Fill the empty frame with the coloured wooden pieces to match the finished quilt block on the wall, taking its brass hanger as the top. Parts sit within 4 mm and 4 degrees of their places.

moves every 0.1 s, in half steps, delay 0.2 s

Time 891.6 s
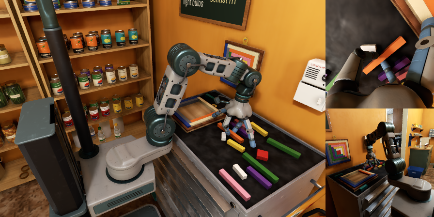C532 R575644431488599494587514547015t500482657i620500641m500517657r384500644e516557420

R477458549503500493500i498500502r501500501
R460474584504500488500
R444488611505498482500
R438496625507498481500i497500502m500498499
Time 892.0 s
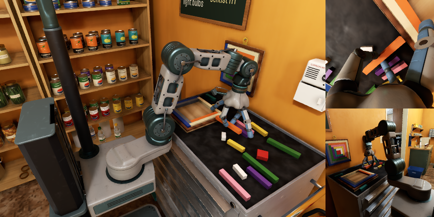C532 R571636441493600495588508547015t500482657i618500643m500517657r384500645e508555423

R437498626508500480500
R440502623510500482500
R441502618508500483500
R455504592505500489500
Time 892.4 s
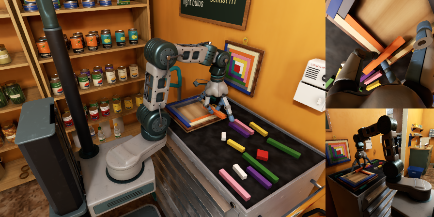C532 R558636468507600500588493548016t500482657i615500645m500517657r385500645e494554430

R470504560504500495500
R488504529
hold
hold
